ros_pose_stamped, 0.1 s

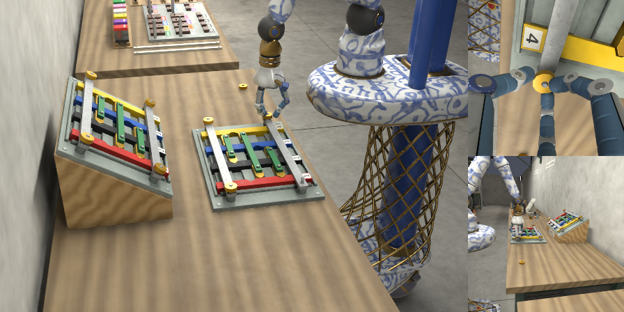R 377 110 59, 2 2 -100, 96 -26 1, 22, tips 0 -24 146, 7 9 138, -18 13 148. Base. Camera 741 1559 784, -15 -85 -51, -98 18 0
pose: {position: {x: 0.3775, y: 0.1096, z: 0.0587}, orientation: {x: -0.795, y: -0.607, z: -0.014, w: 0.003}}
gripper: {position: 0.0223}
thumb: {thumb_x: 0.0000, thumb_y: -0.0240, thumb_z: 0.1464}
index: {index_x: 0.0072, index_y: 0.0086, index_z: 0.1384}
middle: {middle_x: -0.0180, middle_y: 0.0129, middle_z: 0.1477}
base: {forward: 0.0000, left: 0.0000, turn_left: 0.000}

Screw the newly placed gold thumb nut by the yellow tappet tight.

pose: {position: {x: 0.3730, y: 0.1083, z: 0.0475}, orientation: {x: -0.871, y: -0.490, z: -0.005, w: 0.004}}
gripper: {position: 0.0260}
thumb: {thumb_x: 0.0000, thumb_y: -0.0244, thumb_z: 0.1468}
index: {index_x: 0.0172, index_y: 0.0099, index_z: 0.1468}
middle: {middle_x: -0.0167, middle_y: 0.0101, middle_z: 0.1470}
base: {forward: 0.0000, left: -0.0001, turn_left: 0.000}
